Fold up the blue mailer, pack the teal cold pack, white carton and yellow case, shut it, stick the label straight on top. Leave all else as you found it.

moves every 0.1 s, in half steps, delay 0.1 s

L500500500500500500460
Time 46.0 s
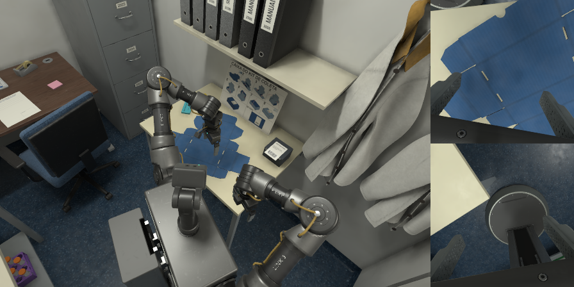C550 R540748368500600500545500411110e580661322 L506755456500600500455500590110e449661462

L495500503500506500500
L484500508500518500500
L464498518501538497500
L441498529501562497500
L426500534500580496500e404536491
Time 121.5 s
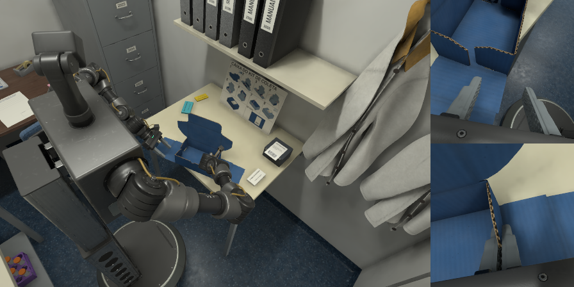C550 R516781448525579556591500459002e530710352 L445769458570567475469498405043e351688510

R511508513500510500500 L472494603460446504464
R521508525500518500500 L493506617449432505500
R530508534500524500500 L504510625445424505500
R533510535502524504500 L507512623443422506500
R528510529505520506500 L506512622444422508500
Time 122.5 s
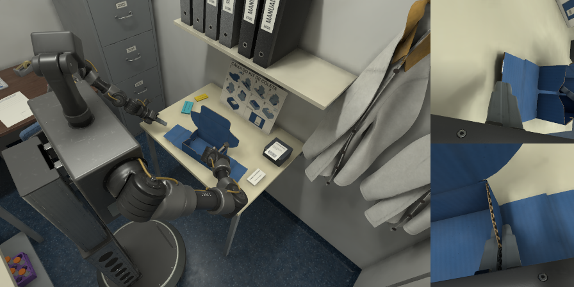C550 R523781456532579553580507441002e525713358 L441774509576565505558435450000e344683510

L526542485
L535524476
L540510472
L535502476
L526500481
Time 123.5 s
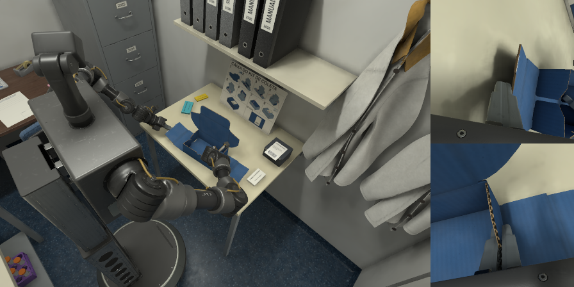C550 R524781456535579551580503440003e524713359 L451778503575565507561435455000e353691509

R495510503498500496500e497496513 L520440486496502497500
R495510504 L535426476496500497500
L551420464496500497500e521474516
R499510503499500498500 L566426452e541484515
L572440447500500500520e560496513
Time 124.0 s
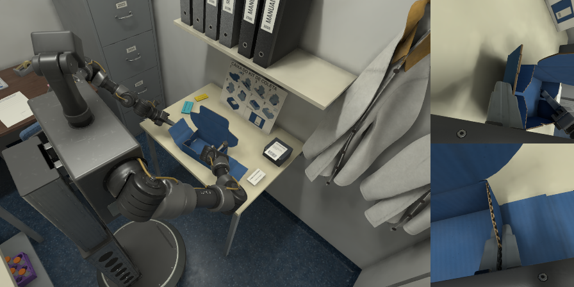C550 R523781457536579550580501440003e524712361 L460761496577564505559432456000e356684513

L564470453505500506500
L550490466511500513500
R502510499 L531500481508502512500
hold
hold
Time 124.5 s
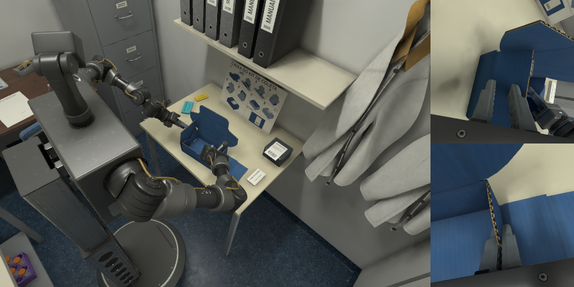C550 R523781457536579550580500440002e524712361 L472755487573568508563438453020e369685514

hold
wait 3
L503502501
hold
L505502502
hold
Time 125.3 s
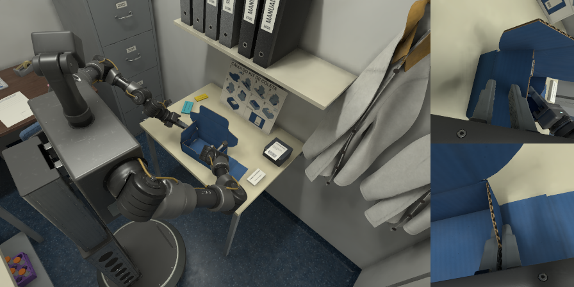C550 R523781457536579549580500440003e524712361 L472755487572568508563438453020e369685514

L503502501
hold
hold
L518502496505500506540
L534504492511500513540
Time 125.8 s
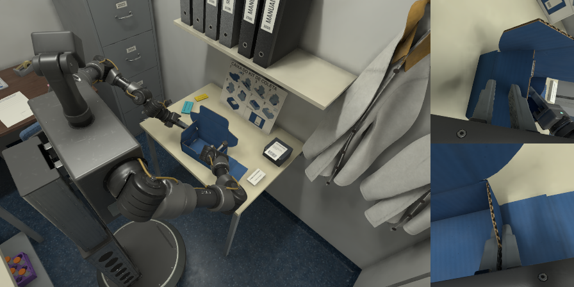C550 R523781457536579549580500440002e524712361 L472755487572569508563439453020e369685514

L544514490512500516540
L539528490512500516540
L531540491513500518540
L523546497514500520531
L516544501518498522500
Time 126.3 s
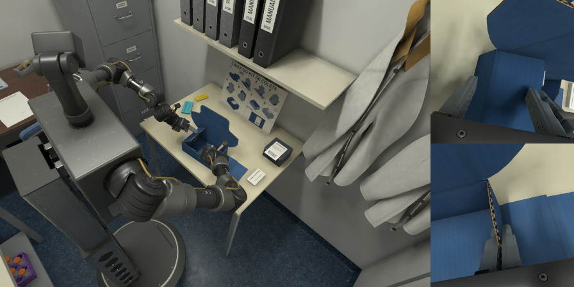C550 R523781457537579549580500440002e524712361 L481761485562577516571454446076e386687513

L513542503521498525500e585502478
L510540506525498528500e591504471
L507538510528498529489
L502538513526498530500
L497544517524498531480
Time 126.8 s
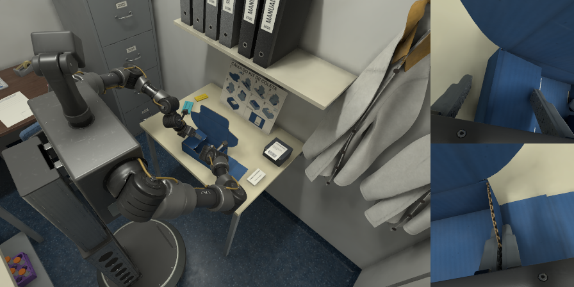C550 R523781457537579549580500440003e524712361 L483771485543584534578484440074e410689505

L494538521520498528500
L493528517518498522460
L495516512510498515460
L499510507505500511460
R502510499 L501504506502500508466
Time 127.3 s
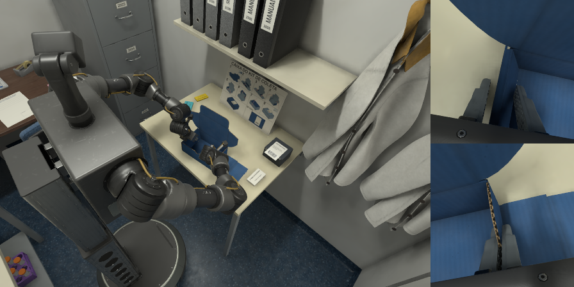C550 R523781457537579549580500440002e524712361 L482777488529585544580504440027e419692498

L503504505501500506500
L505504502499498507500
L504508503500498509500
hold
L504510503
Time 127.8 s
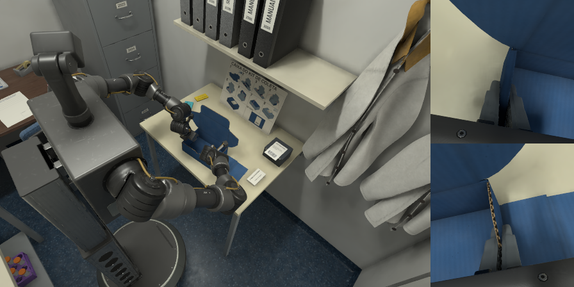C550 R523781457536579549580501440002e524712361 L482777489528585544579505439009e420692498

L504508503501496511500
hold
hold
hold
L505518506503496510507
L504524509
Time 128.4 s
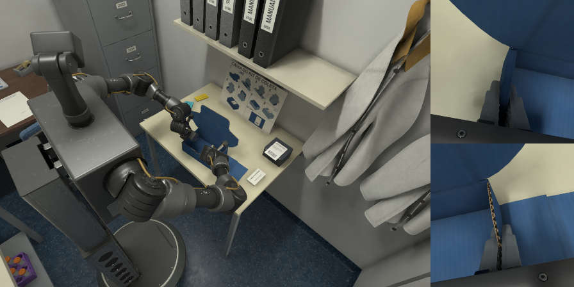C550 R523781457537579549580501440002e524712361 L482777489528585543579505439009e420692498

L504530507503496510507
L504536505501498506507
L504542505501498506507
L502538504502498504507
L504534503504498503500
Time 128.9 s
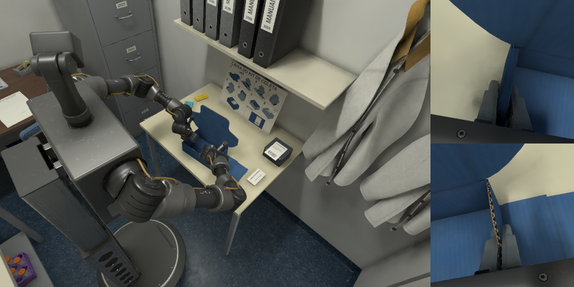C550 R523781457537579549580500439002e524712361 L482780490525587543579507439013e421693497

L504534503
L504534505
hold
hold
hold
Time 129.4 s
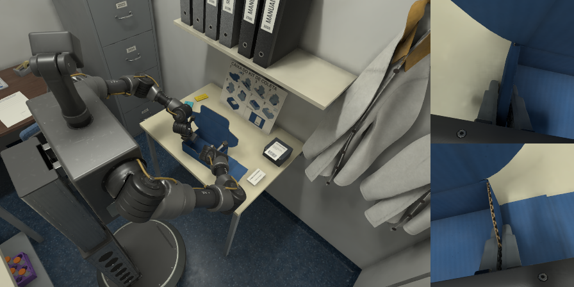C550 R523781457537579549580500439002e524712361 L482781489524588541579507439013e421693497

L505518506508498498510
L508504507508498498508
L507490505
L506480504510498497477
L501482502
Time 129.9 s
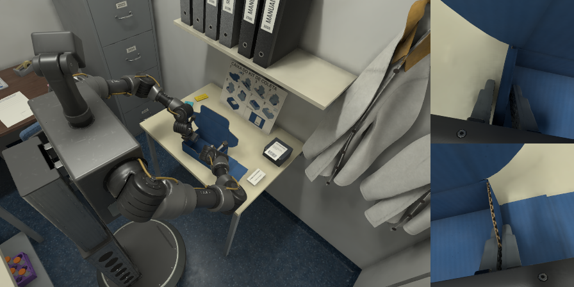C550 R523781457537579549580501440002e524712361 L482780490524587543579508440013e422693497

R498510501
hold
hold
hold
L503508505506498504507
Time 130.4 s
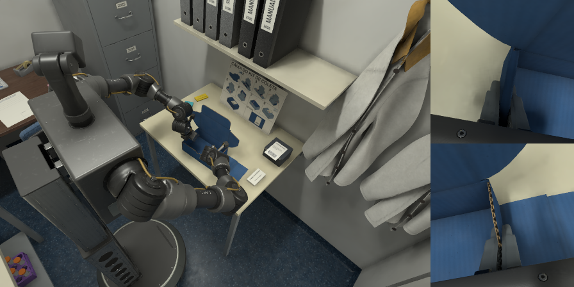C550 R523781457535579550580502440003e524712360 L482778489526587542579506439009e420692498

L504514507
L504522507
R500510500 L503528505
L504528503506498504507
L504532503
